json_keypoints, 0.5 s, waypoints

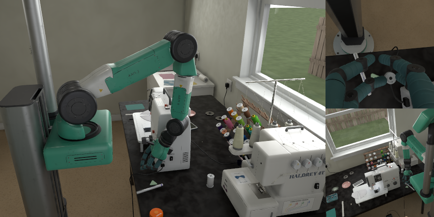R 295 127 102, -48 22 -85, 7 98 20, 5, tips 18 -15 147, 18 6 145, -18 35 146, -18 4 137. Camera 179 -853 795, 17 90 -40, 98 -19 0
{"arm": {"points": [352.3, 101.1, 204.7, 294.2, 114.8, 99.8, 296.1, 139.0, 104.9], "thumb": [18.4, -14.8, 147.0], "index": [18.4, 6.1, 145.4], "middle": [-18.4, 35.3, 146.5], "ring": [-18.4, 4.2, 137.3]}}

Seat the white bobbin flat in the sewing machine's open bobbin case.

{"arm": {"points": [284.5, 180.8, 277.8, 237.6, 206.9, 169.7, 244.9, 230.1, 175.0], "thumb": [18.4, -14.7, 147.0], "index": [18.4, 6.1, 145.1], "middle": [-18.4, 31.1, 145.9], "ring": [-18.4, 6.7, 136.0]}}
